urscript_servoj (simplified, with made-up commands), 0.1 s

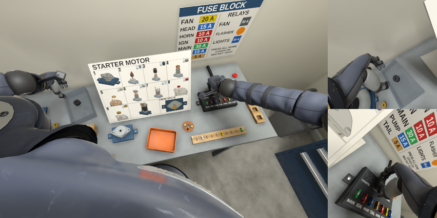R joints 73 16 -116 74 29 -37 60, 615 -42 51, 18 -20 -96, 80 59 3, 20, tips 14 28 124, 23 64 125, 7 64 125, -10 43 56, -22 41 51. L joints 71 116 -112 120 25 -37 87, 278 573 160, 0 0 -100, -75 -66 0, 44, tips 15 -17 124, 23 -77 125, 6 -76 125, -10 -40 66, -21 -39 60. Torso joints 857. Base. Head 23 63. Camera 108 25 708, 42 18 -89, 39 -92 0
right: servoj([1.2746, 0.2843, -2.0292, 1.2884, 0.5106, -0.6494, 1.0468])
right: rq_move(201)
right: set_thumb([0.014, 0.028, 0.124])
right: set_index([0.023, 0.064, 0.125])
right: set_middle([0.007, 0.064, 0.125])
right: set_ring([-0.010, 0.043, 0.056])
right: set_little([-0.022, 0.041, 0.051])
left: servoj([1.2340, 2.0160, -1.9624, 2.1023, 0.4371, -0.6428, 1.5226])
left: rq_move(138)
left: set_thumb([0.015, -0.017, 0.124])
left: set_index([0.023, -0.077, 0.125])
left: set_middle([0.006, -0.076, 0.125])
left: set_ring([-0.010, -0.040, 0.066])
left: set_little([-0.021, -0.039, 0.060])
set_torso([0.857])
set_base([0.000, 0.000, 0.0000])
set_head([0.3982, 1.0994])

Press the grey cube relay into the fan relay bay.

right: servoj([1.2748, 0.2857, -2.0293, 1.2920, 0.5107, -0.6516, 1.0472])
right: rq_move(194)
right: set_thumb([0.014, 0.026, 0.124])
right: set_index([0.022, 0.066, 0.125])
right: set_middle([0.007, 0.066, 0.125])
right: set_ring([-0.010, 0.043, 0.055])
right: set_little([-0.021, 0.041, 0.052])
left: servoj([1.2344, 2.0161, -1.9632, 2.1026, 0.4361, -0.6429, 1.5232])
left: rq_move(137)
left: set_middle([0.006, -0.075, 0.125])
left: set_ring([-0.010, -0.040, 0.067])
set_base([0.000, 0.000, 0.0005])
set_head([0.3970, 1.0985])
